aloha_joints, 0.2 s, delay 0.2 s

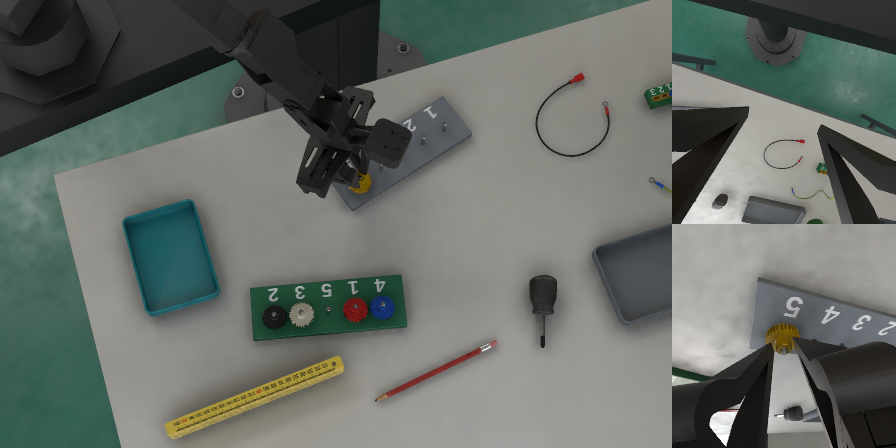R joints 39 25 103 0 30 -1, 443 -160 33, 29 23 -93, -63 77 0, 20. L joints 54 18 81 2 83 51, 314 112 175, -5 1 -100, 5 100 0, 66. Camera 951 -413 1416, -31 13 -94, 42 91 -1
[0.938, 0.314, 1.418, 0.036, 1.444, 0.883, 1.00, 0.680, 0.435, 1.799, 0.003, 0.528, -0.009, 0.30]

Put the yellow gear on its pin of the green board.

[0.938, 0.314, 1.418, 0.036, 1.444, 0.883, 1.00, 0.680, 0.433, 1.795, 0.011, 0.537, -0.014, 0.04]
